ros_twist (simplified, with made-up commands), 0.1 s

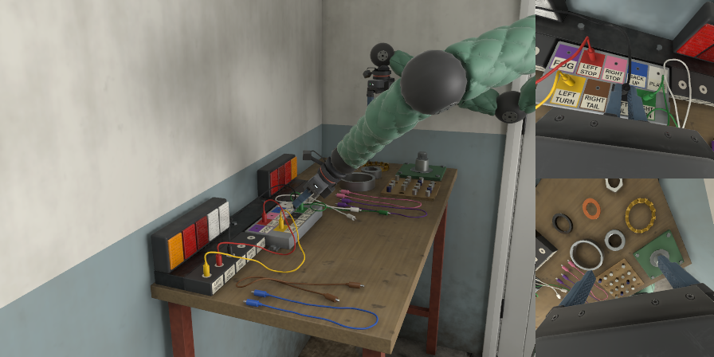R 887 5 255, 0 0 -100, 0 -100 0, 110. L 744 599 80, 65 27 -71, 39 -92 0, 12. Camera -274 1626 604, 71 -64 -30, -67 -74 -3

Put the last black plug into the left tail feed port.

right_twist: {linear: {x: 0.000, y: 0.000, z: 0.000}, angular: {x: 0.00, y: 0.00, z: 0.00}}
right_gripper: {position: 0.110}
left_twist: {linear: {x: 0.017, y: 0.002, z: -0.030}, angular: {x: 0.00, y: 0.00, z: 0.00}}
left_gripper: {position: 0.000}
